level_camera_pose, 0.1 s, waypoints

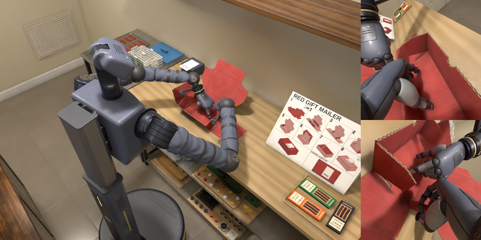R 198 1127 1186, 46 84 29, -63 7 78, 0, tips 16 37 107, 19 51 109, 7 46 62, -10 41 57, -22 42 51. L 84 1159 1216, 0 100 1, -67 -1 74, 55, tips 14 -1 126, 16 -97 126, 6 -45 63, -10 -43 56, -22 -42 51. Base. Camera 1975, -3 70 71, 100 5 0
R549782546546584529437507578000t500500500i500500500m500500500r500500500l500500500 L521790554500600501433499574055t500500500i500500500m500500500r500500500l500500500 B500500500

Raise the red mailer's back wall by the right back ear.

R548786545547583531437507578000t504522484i505480483m500499502r500502499 L520793555498600503433496574040t501491501i500513502
